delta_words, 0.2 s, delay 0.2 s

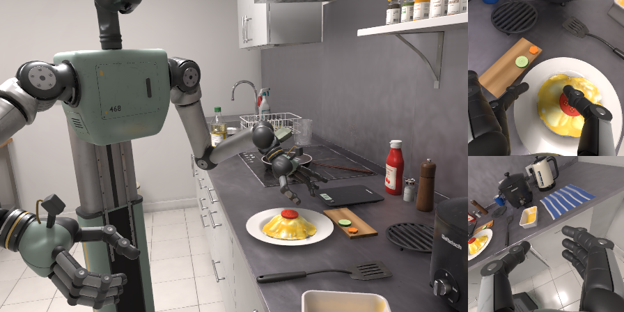R -189 305 513, 90 44 -1, -13 25 -96, 53, tips 0 -36 145, 23 34 147, 0 35 147, -23 35 146. L 200 431 1107, 49 72 -49, -73 2 -69, 57, tips 0 38 145, 23 -102 129, 0 -36 147, -23 -103 129. Base. Camera 531, -1 25 97, 100 5 0

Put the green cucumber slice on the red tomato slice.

R right 1 up 1 away 1 tipaway 0 open 1i500500500m500500500r500500500 L right 69 down 7 away 39 tipnear 2 cw 6 tipright 2 open 1t500500500i500500500m500500500r500500500
